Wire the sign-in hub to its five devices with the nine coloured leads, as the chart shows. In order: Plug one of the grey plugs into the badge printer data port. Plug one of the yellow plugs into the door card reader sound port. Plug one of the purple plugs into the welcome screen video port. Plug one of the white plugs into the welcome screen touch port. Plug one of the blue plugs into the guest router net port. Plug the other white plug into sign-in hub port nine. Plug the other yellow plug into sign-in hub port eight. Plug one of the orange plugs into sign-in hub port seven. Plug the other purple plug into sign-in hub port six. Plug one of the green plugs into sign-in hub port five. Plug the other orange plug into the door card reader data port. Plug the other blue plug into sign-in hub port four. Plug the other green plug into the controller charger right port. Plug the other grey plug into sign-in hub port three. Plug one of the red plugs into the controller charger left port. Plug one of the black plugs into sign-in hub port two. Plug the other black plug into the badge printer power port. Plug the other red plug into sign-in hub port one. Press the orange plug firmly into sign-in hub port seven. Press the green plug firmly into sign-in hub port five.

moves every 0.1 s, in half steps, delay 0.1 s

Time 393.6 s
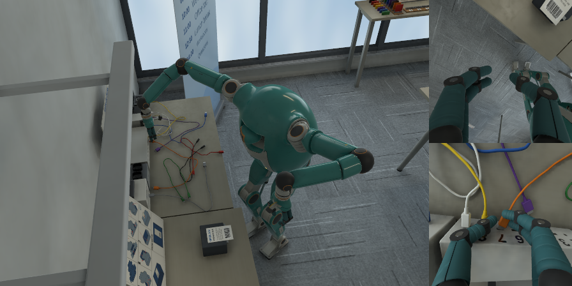C543 R390881665504599488537488408015t500485645i512512644m488522647e446787704 L552836488497600504439495579030t500524645i512477646m488477646e626771501

Rt500496501i500504502
R500500500502502501500t500496501m500498500
R503504499507512507500t500496501i500502501
R504508498511524512500t500496501m500499500
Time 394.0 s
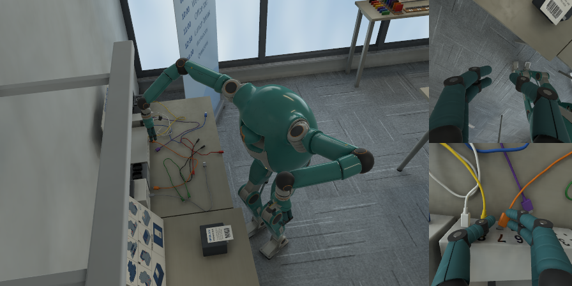C543 R391881665503599489535489407018t500483645i512517646m488519647e446787704 L552836488497600504439495579030t500524645i512477646m488477646e626771501

R506510495513530514500t500495501
R506510495514528512500
R502506497509518508500t500495501
hold
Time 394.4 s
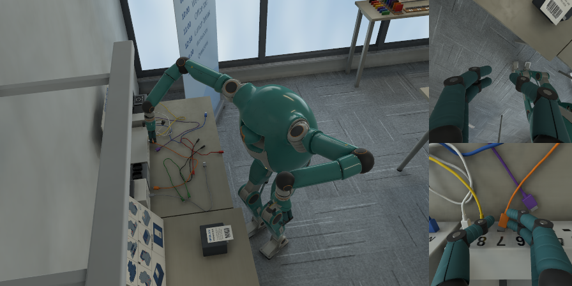C543 R392883664493600498516500401021t500481645i512518647m488519647e446786705 L552836488497600504439495579030t500524645i512477646m488477646e626771501

hold
Rt500501501i500495500
Rt500504501
Ri500494500
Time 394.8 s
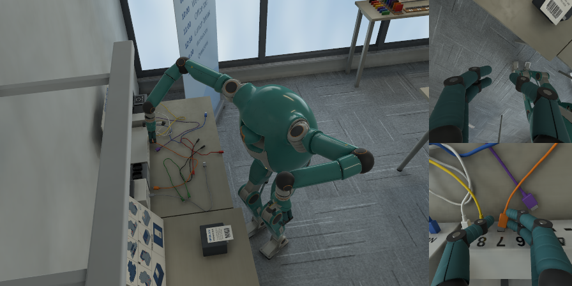C543 R391883664492600499515500401019t500481645i512516647m488519647e446786705 L552836488497600504439495579030t500524645i512477646m488477646e626771501

Rt500505500i500494500
Rt500506500i500494500
Rt500506500i500494500
Rt500506500i500494500
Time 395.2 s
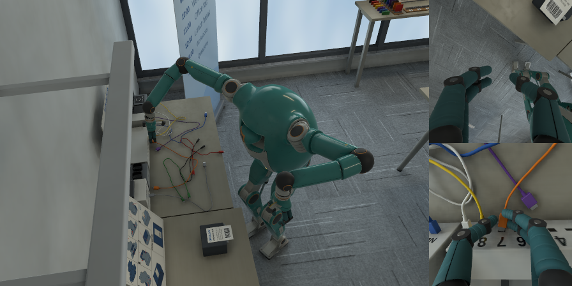C543 R391883664492600499515500401010t500488646i512509647m488519647e446786705 L552836488497600504439495579030t500524645i512477646m488477646e626771501

Rt500506500
Rt500502499i500498499m500498500
Rt500504497i500497497m500495498
hold
